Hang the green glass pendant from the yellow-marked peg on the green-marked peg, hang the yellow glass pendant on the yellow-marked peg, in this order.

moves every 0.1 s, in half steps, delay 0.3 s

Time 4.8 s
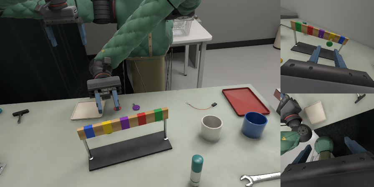C536 R426561424500600500400500509110e318529491 L465594360523519405403497476042e544502424

hold
Le522512493
hold
hold
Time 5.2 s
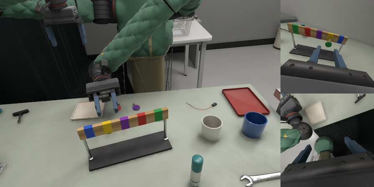C536 R426561424500600500400500509110e318529491 L465595359523518404403500476042e546505423

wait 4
L497500503
hold
hold
L500502500499500497500
L499504491
L500508478
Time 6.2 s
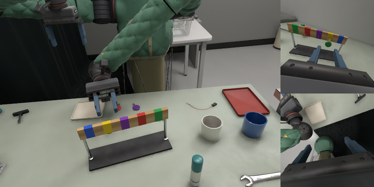C536 R426561424500600500400500509110e318529492 L465595359523518404403499477042e547506422

L503514458e526530486
L505518442500498500500e545556476
L508516443e544554478
L508512456
